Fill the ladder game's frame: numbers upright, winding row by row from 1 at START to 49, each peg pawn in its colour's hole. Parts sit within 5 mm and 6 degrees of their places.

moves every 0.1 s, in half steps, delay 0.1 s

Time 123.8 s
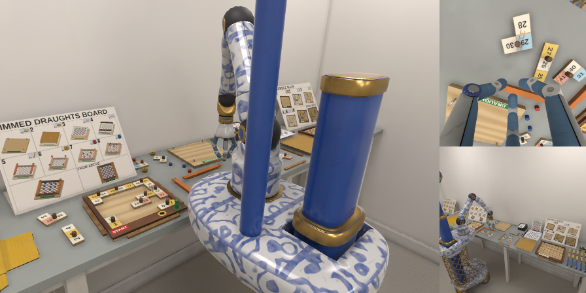C521 R511616526499600500414499449025t500480647i518510647m482510647e514489475

R603502559501554498500
R603500559501550498500
R605500560500546500500
R608500561500540500500e536538542
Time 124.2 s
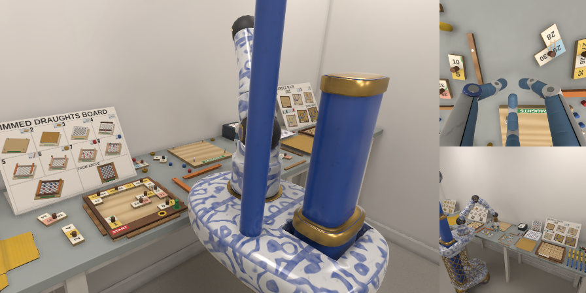C521 R533616539500600500401500486025t500480647i518510647m482510647e522494483

R610502562501530498500
R598504555501518498500
R583508546
R556512531503502499500
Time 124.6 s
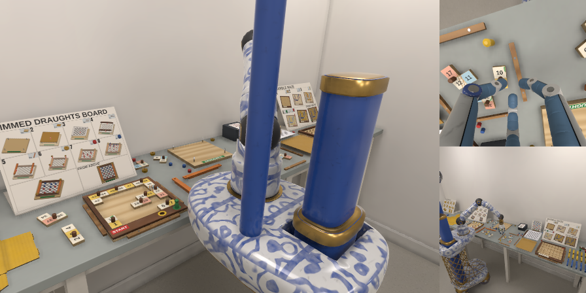C521 R555617552500600499400500506025t500480647i518510647m482510647e531503492

R528518515
R508516506
hold
R498502499500500500500
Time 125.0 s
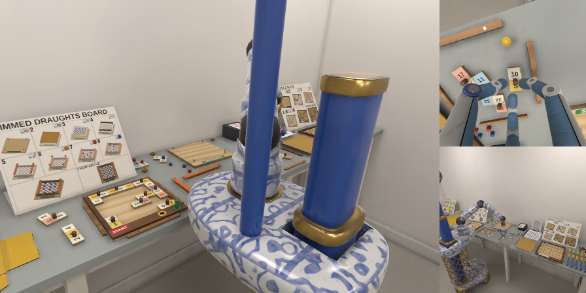C521 R561620555500600500400500506025t500480647i518510647m482510647e535508496

hold
hold
hold
R492502503
R486506507
